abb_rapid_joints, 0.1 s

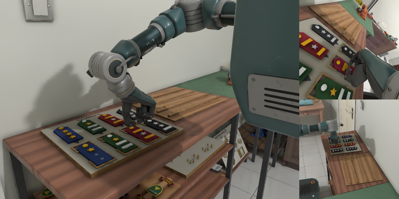R joints 97 6 -115 98 -88 102 -3, 445 3 893, 0 0 -100, 4 -100 0, 2, tips 18 33 107, 18 56 109, 6 45 63, -10 43 56, -22 42 51. Torso joints 688. Base. Camera -37 399 1175, 70 -65 -30, -68 -73 -1
MoveAbsJ [97.0,6.0,-114.9,97.6,-88.0,102.3,-3.0], vmax, fine, tool0;
g_MoveTo 2.2;
Set_thumb [17.9,33.2,107.0];
Set_index [18.4,56.1,108.7];
Set_middle [6.1,44.7,62.7];
Set_ring [-10.1,43.3,55.7];
Set_little [-22.2,42.3,50.7];
Set_torso [688.3];
Set_base [0.0,0.0,0.0];

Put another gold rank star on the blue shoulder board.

MoveAbsJ [93.0,-1.7,-110.8,90.7,-88.1,106.2,-1.6], vmax, fine, tool0;
g_MoveTo 0.0;
Set_thumb [17.7,38.3,103.7];
Set_index [19.8,48.5,104.5];
Set_middle [6.1,44.8,62.6];
Set_ring [-10.2,43.5,55.6];
Set_little [-21.8,42.4,50.6];
Set_base [0.1,0.1,0.0];
